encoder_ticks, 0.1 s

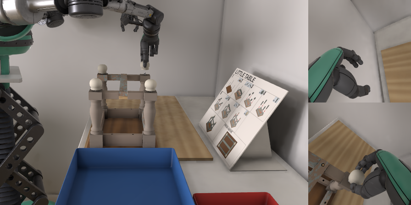R joints 104 50 -105 86 123 -55 -44, 540 -160 275, 0 0 -100, 34 94 0, 32, tips 17 23 124, 22 71 126, 4 69 125, -9 40 66, -21 39 60. L joints 84 42 -54 77 58 -84 25, 635 266 393, 0 0 -100, -100 0 0, 53, tips 15 -12 125, 24 -80 126, 6 -81 126, -10 -40 66, -22 -39 60. Torso joints 322. Base. Camera 25 -1293 459, 43 86 -27, 90 -44 4
3236,2615,853,3025,3447,1418,1544,32,17,23,124,22,71,126,4,69,125,-9,40,66,-21,39,60,3002,2526,1438,2919,2711,1094,2336,53,15,-12,125,24,-80,126,6,-81,126,-10,-40,66,-22,-39,60,322,0,0,2048

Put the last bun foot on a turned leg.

3224,2616,856,3018,3452,1419,1533,18,18,42,120,21,63,125,4,62,122,-9,40,66,-21,39,60,3002,2526,1438,2919,2711,1094,2336,53,15,-12,125,24,-81,126,6,-81,126,-10,-40,67,-21,-39,60,322,0,0,2048
